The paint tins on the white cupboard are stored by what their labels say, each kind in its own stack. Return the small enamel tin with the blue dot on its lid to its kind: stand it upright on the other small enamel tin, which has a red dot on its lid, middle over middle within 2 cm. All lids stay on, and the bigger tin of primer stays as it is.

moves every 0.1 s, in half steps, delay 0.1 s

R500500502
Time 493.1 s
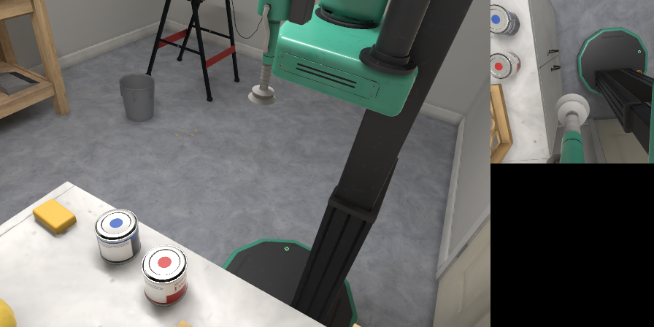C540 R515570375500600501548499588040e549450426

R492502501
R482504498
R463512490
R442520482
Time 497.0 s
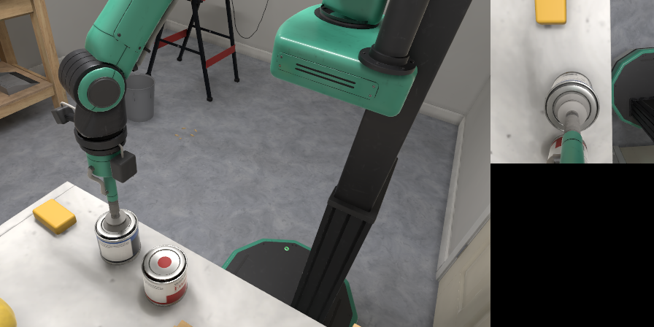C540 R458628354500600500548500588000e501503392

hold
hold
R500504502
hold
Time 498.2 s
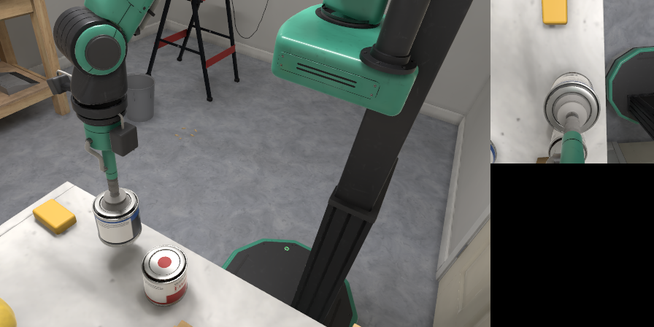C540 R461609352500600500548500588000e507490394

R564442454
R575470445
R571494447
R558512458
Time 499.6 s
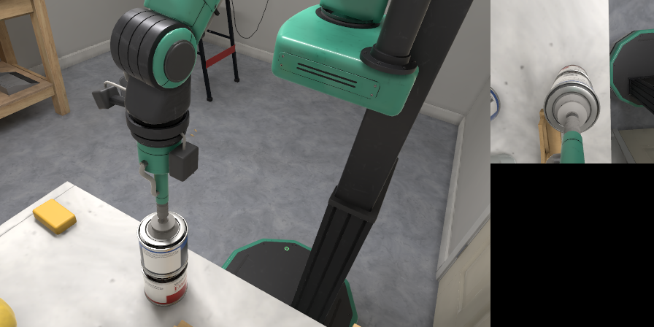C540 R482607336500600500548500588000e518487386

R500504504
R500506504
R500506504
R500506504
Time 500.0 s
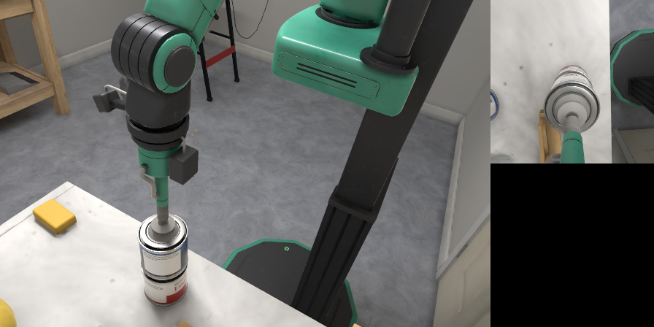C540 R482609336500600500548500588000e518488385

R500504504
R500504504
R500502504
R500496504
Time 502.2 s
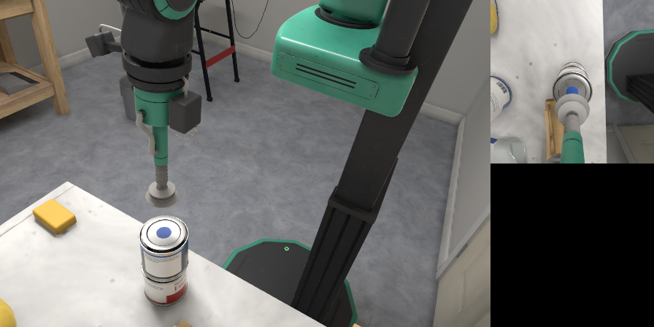C540 R482586337500600499548501588040e523476392

hold
R500496502
hold
hold
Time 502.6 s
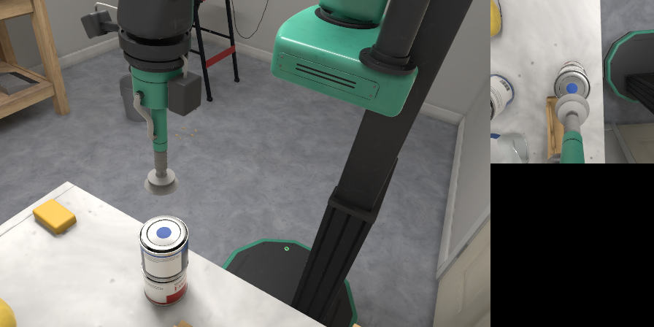C540 R482584336500600500548500588040e524475393

hold
hold
hold
hold
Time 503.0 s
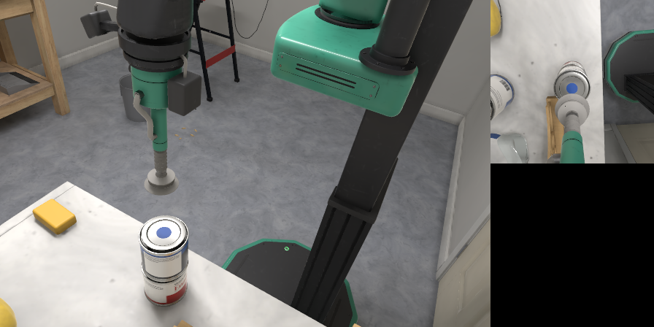C540 R482584336500600500548500588040e524475393

hold
hold
hold
hold
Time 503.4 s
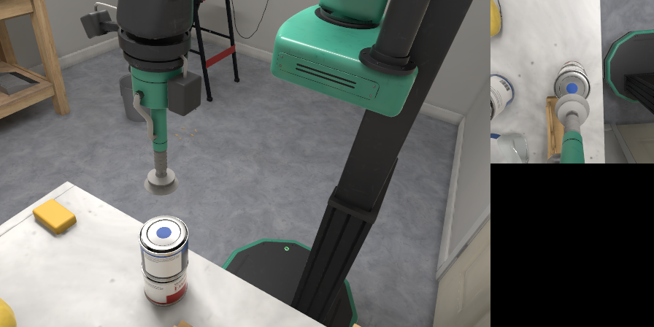C540 R482584336500600500548500588040e524475393

done
